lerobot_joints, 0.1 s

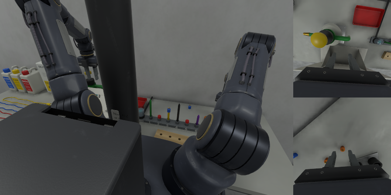R joints 6 63 -15 65 -8 49 21, 596 -316 62, 0 0 -100, -47 -88 0, 39. L joints 17 21 -10 87 -16 64 -18, 443 437 281, 0 0 -100, 4 -100 0, 39. Torso joints 568. Base. Camera -207 -102 613, 81 27 -52, 30 -95 -3
{"right_j1.pos": 6.3, "right_j2.pos": 63.2, "right_j3.pos": -15.0, "right_j4.pos": 64.5, "right_j5.pos": -8.5, "right_j6.pos": 48.5, "right_j7.pos": 20.9, "right_grip.pos": 35, "left_j1.pos": 16.7, "left_j2.pos": 21.1, "left_j3.pos": -10.2, "left_j4.pos": 87.3, "left_j5.pos": -15.7, "left_j6.pos": 63.8, "left_j7.pos": -17.8, "left_grip.pos": 35, "t1.pos": 568.5, "forward.pos": 0.0, "left.pos": 0.0, "turn_left.pos": 0.0}

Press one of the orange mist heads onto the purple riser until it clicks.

{"right_j1.pos": 6.3, "right_j2.pos": 63.2, "right_j3.pos": -15.0, "right_j4.pos": 64.5, "right_j5.pos": -8.5, "right_j6.pos": 48.5, "right_j7.pos": 20.9, "right_grip.pos": 35, "left_j1.pos": 16.6, "left_j2.pos": 21.1, "left_j3.pos": -10.2, "left_j4.pos": 87.4, "left_j5.pos": -15.8, "left_j6.pos": 63.7, "left_j7.pos": -17.7, "left_grip.pos": 35, "t1.pos": 568.5, "forward.pos": 0.0, "left.pos": 0.1, "turn_left.pos": 0.0}
